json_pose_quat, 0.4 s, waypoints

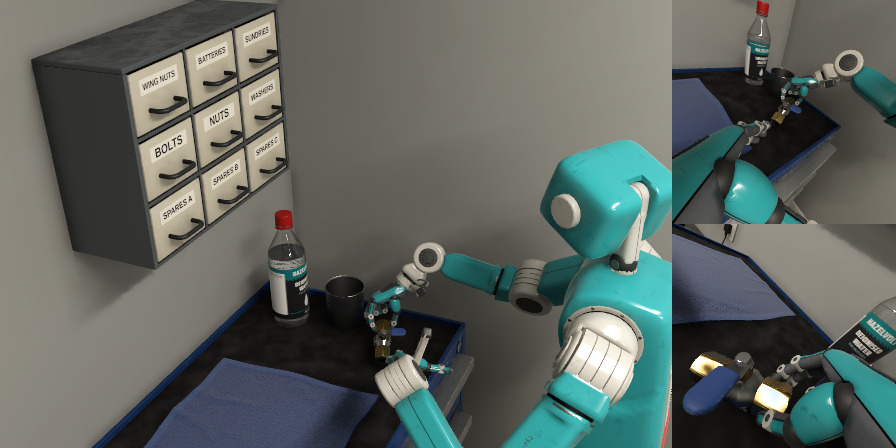R 462 -132 54, -3 35 -94, 93 36 10, 20, tips 7 13 82, 16 43 83, 3 44 82, -6 26 38, -14 26 34. L 303 42 136, -40 -80 -45, -91 34 22, 63, tips 10 25 70, 14 -89 70, 3 -88 71, -8 -88 68, -20 -83 55. Camera -73 1053 945, 41 -79 -46, -89 -44 -4
{"right": {"position": [0.462, -0.132, 0.054], "rotation": [0.113, -0.547, -0.818, -0.139], "gripper": 0.020, "thumb": [0.007, 0.013, 0.082], "index": [0.016, 0.043, 0.083], "middle": [0.003, 0.044, 0.082], "ring": [-0.006, 0.026, 0.038], "little": [-0.014, 0.026, 0.034]}, "left": {"position": [0.303, 0.042, 0.136], "rotation": [0.478, 0.530, -0.665, 0.219], "gripper": 0.063, "thumb": [0.010, 0.025, 0.070], "index": [0.014, -0.089, 0.070], "middle": [0.003, -0.088, 0.071], "ring": [-0.008, -0.088, 0.068], "little": [-0.020, -0.083, 0.055]}}

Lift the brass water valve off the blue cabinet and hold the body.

{"right": {"position": [0.443, -0.121, 0.131], "rotation": [0.105, -0.486, -0.857, -0.134], "gripper": 0.006, "thumb": [0.013, 0.045, 0.067], "index": [0.013, 0.027, 0.076], "middle": [0.003, 0.029, 0.075], "ring": [-0.006, 0.027, 0.037], "little": [-0.014, 0.027, 0.034]}, "left": {"index": [0.014, -0.090, 0.069], "ring": [-0.008, -0.089, 0.069], "little": [-0.021, -0.083, 0.054]}}
